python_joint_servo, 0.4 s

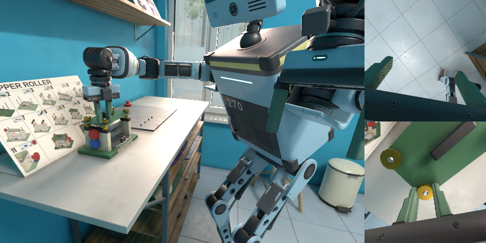R joints 118 26 -80 75 -94 99 117, 606 -163 145, 0 0 -100, -93 -37 0, 25. L joints 142 85 -79 132 103 -110 48, 350 394 267, 19 8 -98, 1 -100 -8, 110. Torso joints 378. Base. Camera 633 557 370, -40 -86 -32, -91 41 4
right.servo_j([2.055, 0.449, -1.391, 1.301, -1.639, 1.731, 2.041])
right.gripper.move(0.025)
left.servo_j([2.481, 1.484, -1.374, 2.304, 1.805, -1.916, 0.842])
left.gripper.move(0.110)
torso.move(0.378)
base.move(0.000, 0.000, 0.000)

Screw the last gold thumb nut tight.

right.servo_j([2.055, 0.449, -1.390, 1.302, -1.639, 1.732, 2.059])
right.gripper.move(0.038)
